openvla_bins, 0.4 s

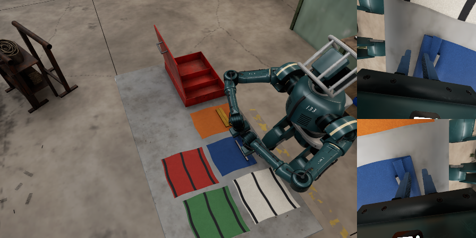R 388 105 1538, 35 48 80, 88 -47 -9, 25. L 436 202 1456, 35 49 80, -88 47 10, 26. Base. Camera 1319, -3 -62 -78

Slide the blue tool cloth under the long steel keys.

128 131 132 128 128 128 59 128 131 132 128 128 128 60 128 128 128
